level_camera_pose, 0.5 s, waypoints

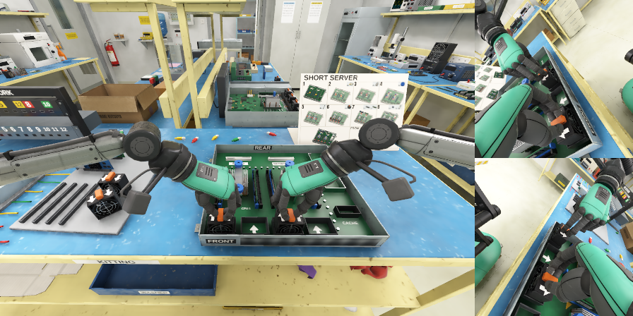R 124 344 240, -1 100 -2, -100 -1 3, 9, tips 15 37 125, 23 61 126, 6 61 126, -10 43 56, -22 42 51. L -38 344 241, 3 100 7, -100 3 0, 9, tips 15 -35 124, 24 -59 126, 8 -59 126, -10 -43 56, -22 -41 51. Base. Camera 432, 0 62 79, 100 0 0
R531586310499600498400499503009t500500500i500500500m500500500r500500500l500500500 L490586310503600507400503500009t500500500i500500500m500500500r500500500l500500500 B500500500

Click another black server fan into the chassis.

R531585310499600498400499503019t500492500i500506500m500506500r500499502l501499501 L490586310503600507400503500018t500506500i500494500m500494500r500501502l501501501
